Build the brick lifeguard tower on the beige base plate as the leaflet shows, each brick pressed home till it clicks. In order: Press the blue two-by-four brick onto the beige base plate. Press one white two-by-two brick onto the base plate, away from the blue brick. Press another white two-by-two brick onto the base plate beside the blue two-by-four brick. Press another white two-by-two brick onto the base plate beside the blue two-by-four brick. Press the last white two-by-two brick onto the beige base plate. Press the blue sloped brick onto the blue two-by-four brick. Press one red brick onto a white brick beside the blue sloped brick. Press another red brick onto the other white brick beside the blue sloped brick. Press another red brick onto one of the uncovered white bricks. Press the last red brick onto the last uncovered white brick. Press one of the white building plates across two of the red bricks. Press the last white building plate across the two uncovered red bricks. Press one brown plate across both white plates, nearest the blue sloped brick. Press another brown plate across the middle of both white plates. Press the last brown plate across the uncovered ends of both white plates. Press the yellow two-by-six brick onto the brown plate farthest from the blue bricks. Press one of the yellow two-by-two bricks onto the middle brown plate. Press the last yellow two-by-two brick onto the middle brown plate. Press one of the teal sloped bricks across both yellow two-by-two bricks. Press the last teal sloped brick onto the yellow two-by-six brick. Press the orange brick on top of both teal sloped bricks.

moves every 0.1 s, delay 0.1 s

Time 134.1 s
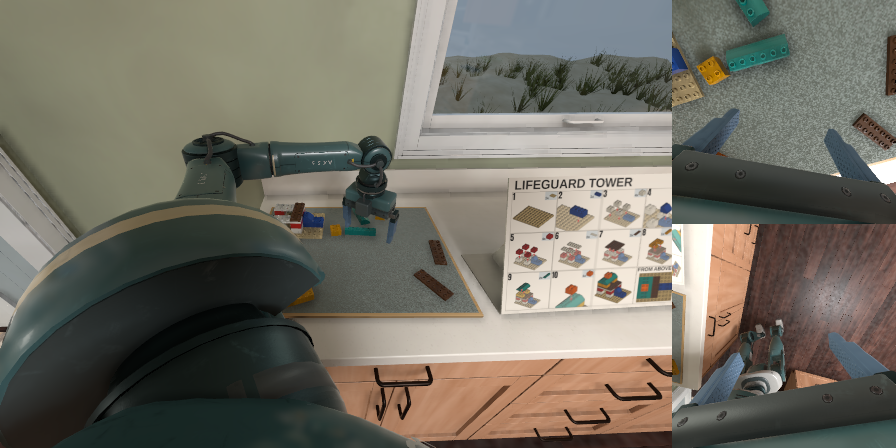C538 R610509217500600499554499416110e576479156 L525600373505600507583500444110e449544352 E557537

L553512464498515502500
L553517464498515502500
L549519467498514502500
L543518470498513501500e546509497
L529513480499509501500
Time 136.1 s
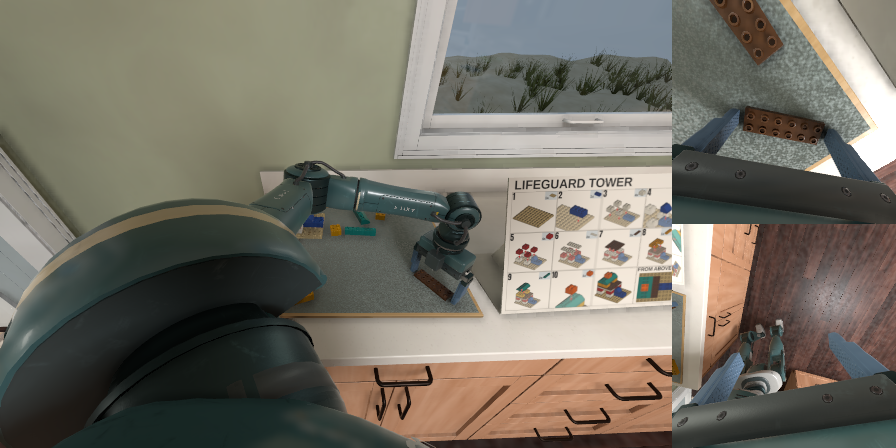C538 R610509217500600499554499416110e576479156 L561620347501600500557500418110e485556353 E557537

L500500500500500500460
L501500500500500500460
L501500500500500500460
L500500500500500500460
L500500500500500500490
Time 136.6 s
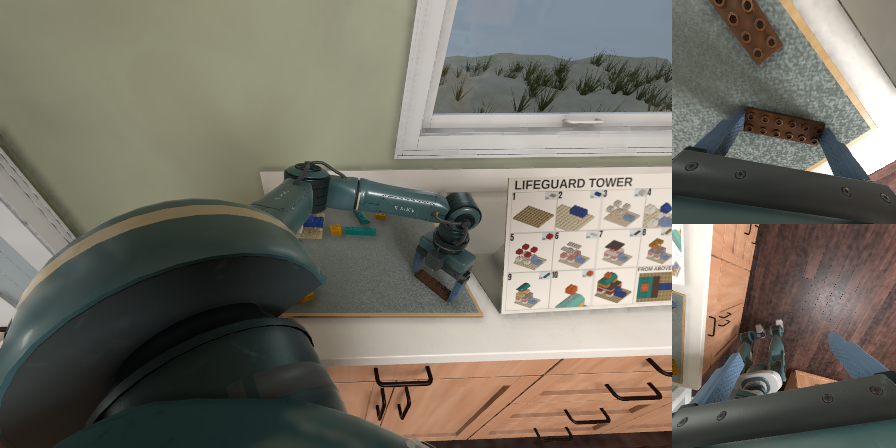C538 R610509217500600499554499416110e576479156 L561620347501600500557500418095e485556353 E557537

L500500500500500500490
L500500500500500500490
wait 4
L497497502500498500500
L491494505500494500500
L480488513500485500500
L468484520500477500500
L459482525500471500500
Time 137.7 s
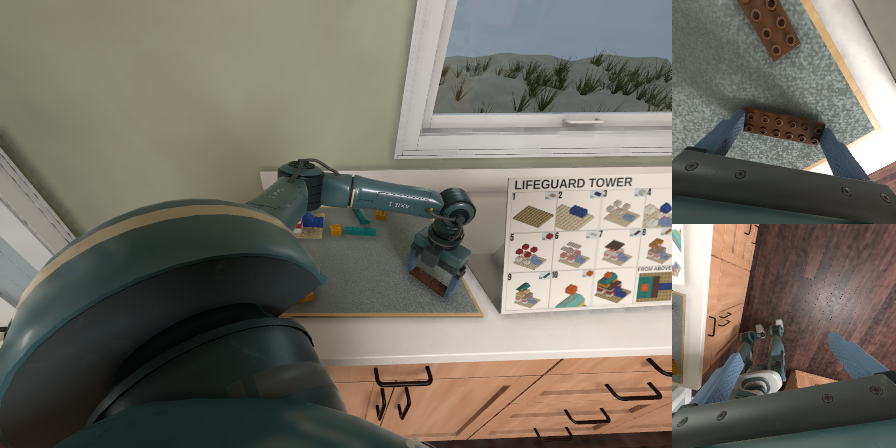C538 R610509217500600499554500416110e575479156 L555617351501600501569500427095e477554354 E557537

L455482527500468501500
L454482529500466501500
L453482529500466500500
L453484529500466500500
L453486529500466500500
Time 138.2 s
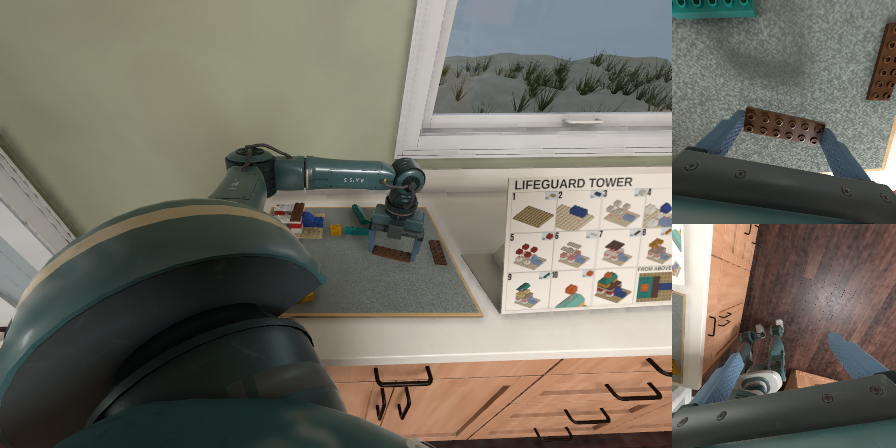C538 R610509217500600499554500416110e576479156 L534608364501600501596499473095e458549354 E557537

L453491529500466501500
L453497529500466501500
L453499529500466500500
L453499529500466500500
L453500529500467500500
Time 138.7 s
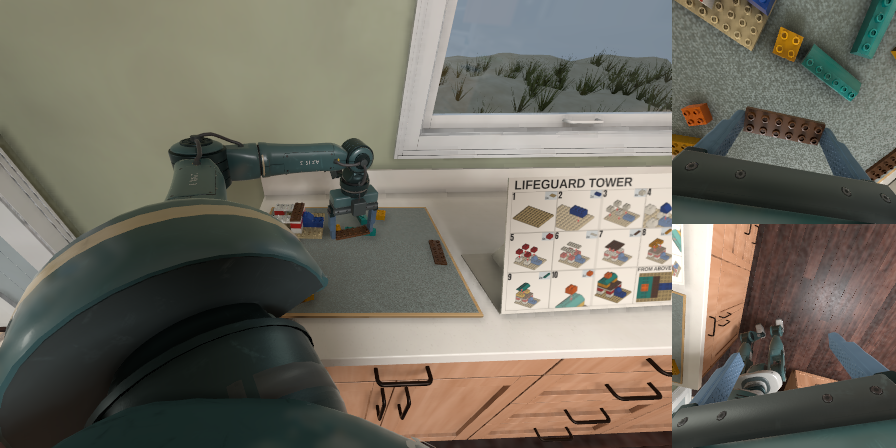C538 R610509217500600499554500416110e576479156 L507604382501600500591499540095e437542347 E557537

L453500529500467500500
L453500529501466500500
L453500529501466500500
L453500529500466500500
L454500529500467500500
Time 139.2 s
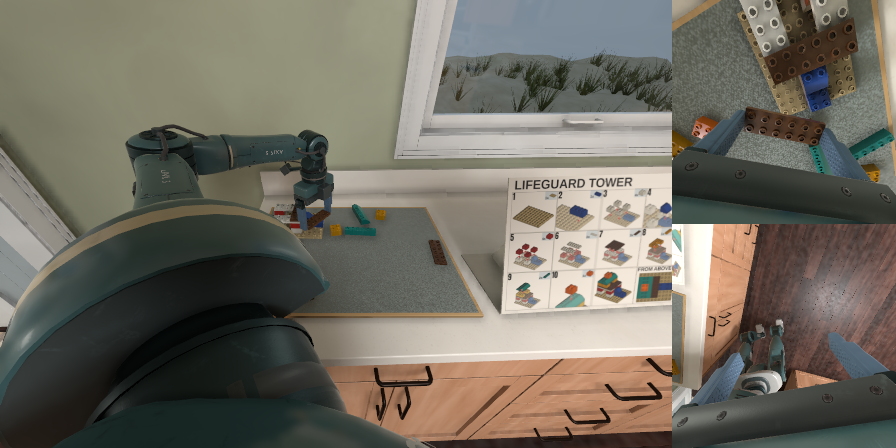C538 R610509217500600499554500416110e576479156 L482604397501600501551499586095e429538342 E557537

L458500527500469501500
L463499523501473501500
L475499515501481500500
L486500508501490500500
L495500504
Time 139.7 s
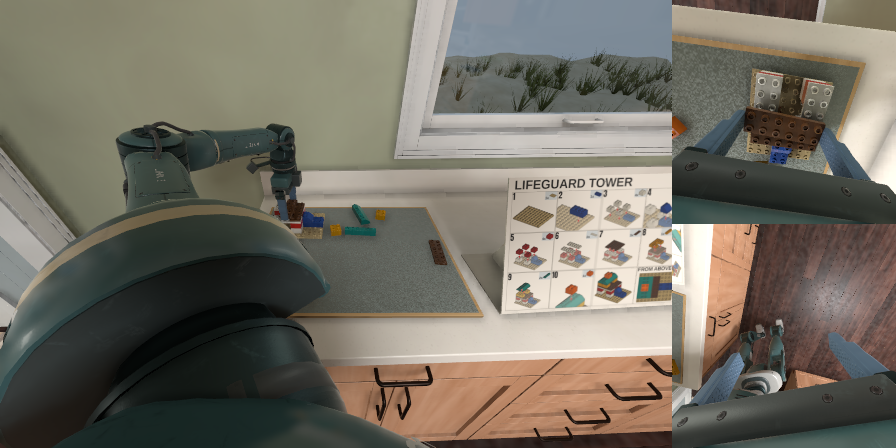C538 R610509217500600499554499416110e576479156 L464604409501600501507499600095e429537342 E557537

hold
L500500500500500500500
hold
hold
L500503500
L500505500499500500500
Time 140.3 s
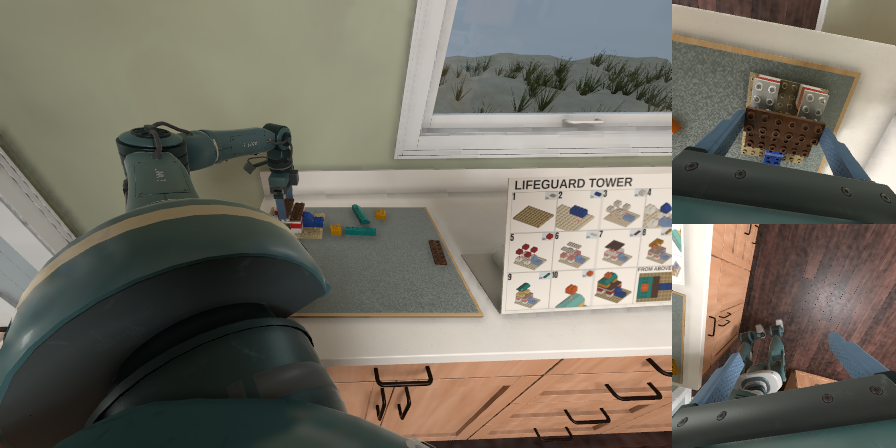C538 R610509217500600499554499416110e576479156 L463604409501600501505499600095e429537342 E557537

L500507500
L500507500
L502505500
L503502500
L502501501
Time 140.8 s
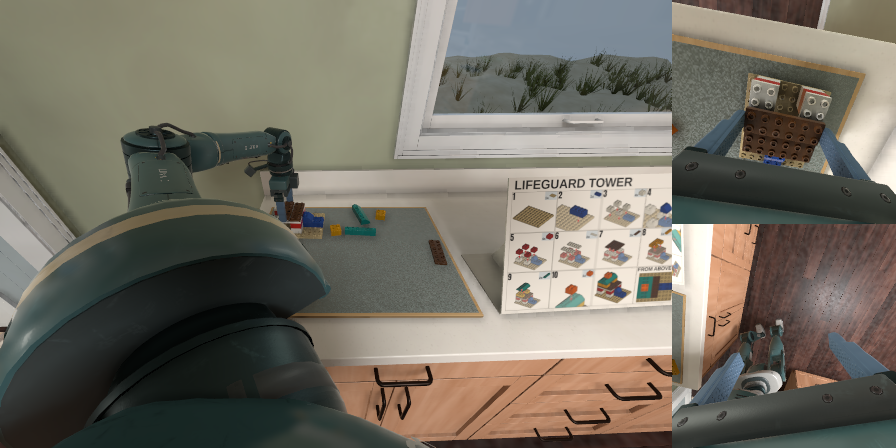C538 R610509217500600499554500416110e576479156 L463607409501600500505500600095e430538343 E557537

L499501502
L498500500
L499501497
L500505498
L500509500500500501500
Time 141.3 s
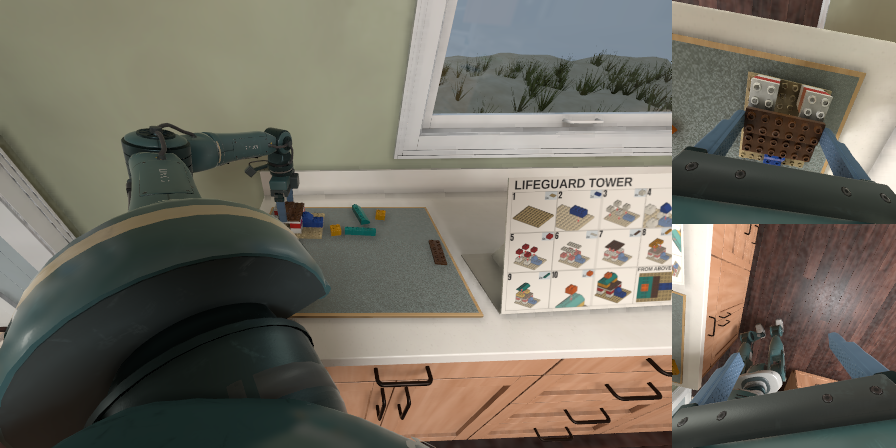C538 R610509217500600499554499416110e576479156 L463607409501600501505499600095e429538342 E557537

L500513500
L500517500499500501500
L500516500
hold
hold
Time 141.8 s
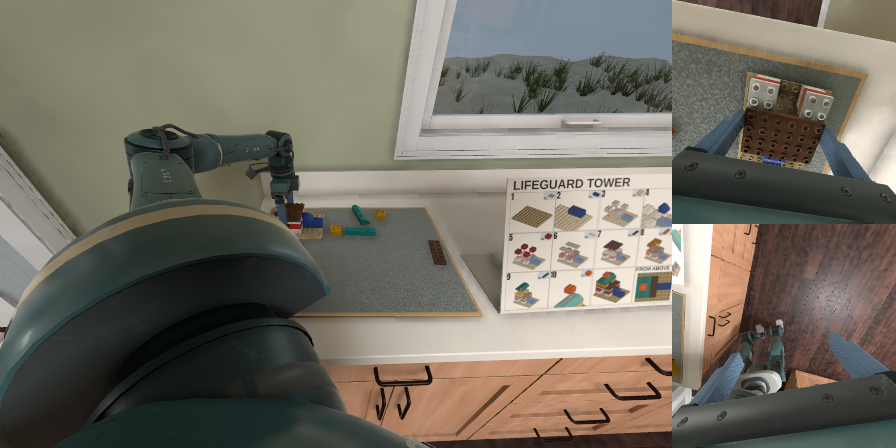C537 R610509217500600500554500416110e576480157 L463608410501600501505499600095e430538344 E557537

L500507500
L500500500499500500500
L500499500
L500499500499500500510
L501499499500500500509
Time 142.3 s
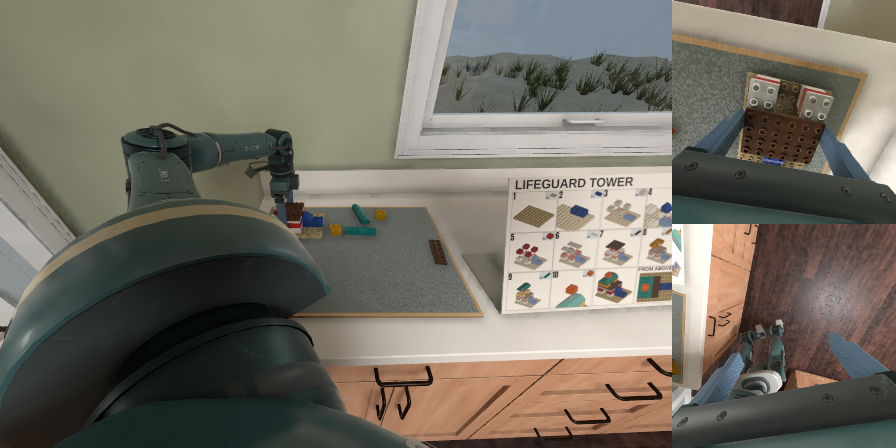C538 R610509217500600499554499416110e576479156 L463608409500600500504500600095e430538342 E557537

hold
hold
hold
hold
L500494500
L500488500
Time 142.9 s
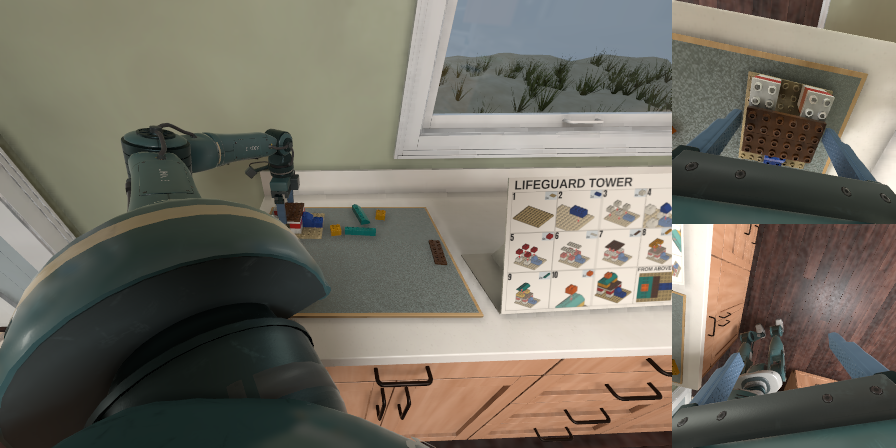C538 R610509217500600499554499416110e576479156 L463608409500600500504500600104e429538343 E557537

L500486500
L501489500500500500506
L507495498
L516499496
L534500491500501500500
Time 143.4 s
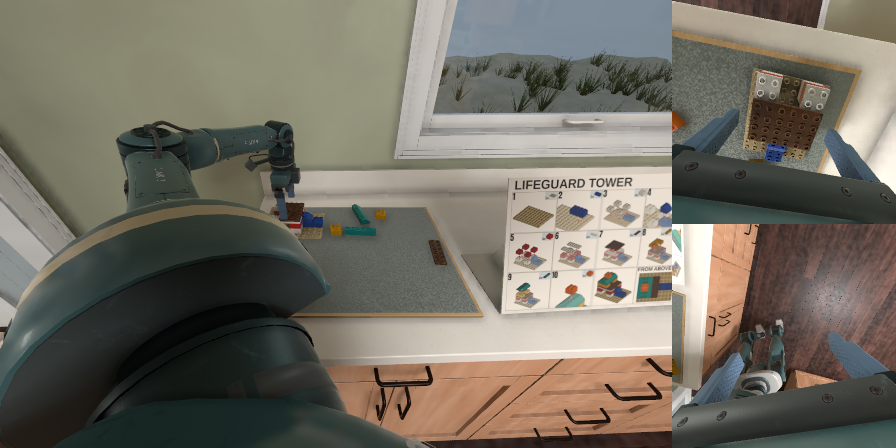C538 R610509217500600499554499416110e576479156 L465602408500600501504499600110e429537342 E557537

L550500486
L559501483500501500500
L562501482500501500500
L564500482
L564500482500502500500
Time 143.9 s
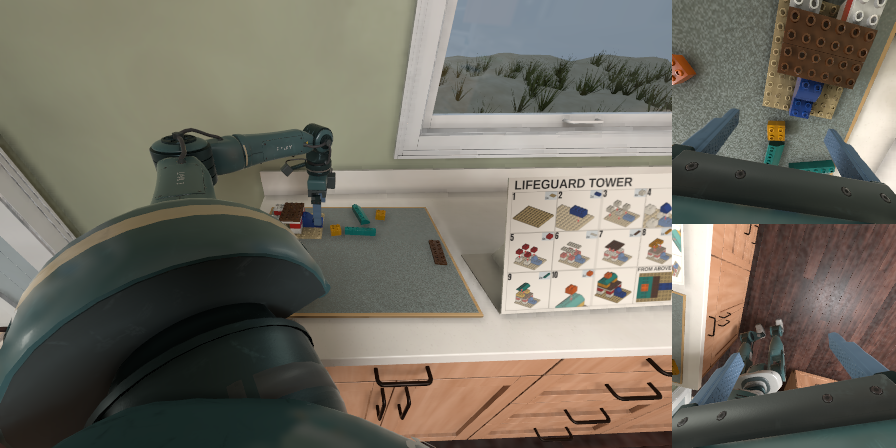C538 R610509217500600499554499416110e576479156 L493602400500600501506499600110e437541347 E557537

L564501481
L564501481
L564500482500501499500e544510511
L564501482500502499500e548508509
L564502482
